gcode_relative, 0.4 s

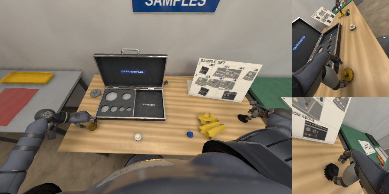R 246 -779 60, 2 -3 -100, 51 -86 4, 53, tips 15 13 124, 24 80 125, 6 81 125, -10 40 66, -21 39 60. L 418 295 60, 1 -3 -100, -16 99 -4, 52, tips 15 -13 124, 24 -80 125, 6 -81 125, -10 -40 66, -21 -39 59. Base. Head -13 54. Camera 121 -16 682, 57 -13 -81, -22 -98 0

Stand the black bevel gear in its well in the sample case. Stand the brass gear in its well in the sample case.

T1 G91 G1 X0.0 Y0.0 Z0.0 A0.0 B0.0 C0.0 S52.7
T2 G91 G1 X1.8 Y0.9 Z-1.1 A0.0 B0.0 C-1.5 S52.6
